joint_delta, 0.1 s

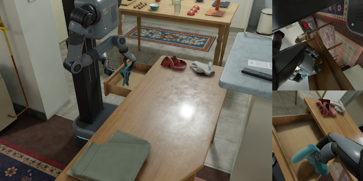R joints -14 19 -72 127 -22 -88 42, 220 33 759, -25 -10 -96, 88 40 -27, 8, tips 21 36 123, 25 61 125, 6 60 124, -13 54 121. L joints -62 17 -30 79 -28 57 -80, 80 108 633, 96 -5 -29, 5 100 0, 14, tips 16 -29 123, 25 -63 125, 6 -54 125, -13 -53 121. Torso joints 639. Base. Camera 884 -1415 1657, -32 76 -57, 93 38 -1

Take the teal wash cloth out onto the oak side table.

R522513498516536499455492t500529486i498481492m500491496r500500500 L499499499500500499500487t505468487i498520492m500509495r499499500 B500500500
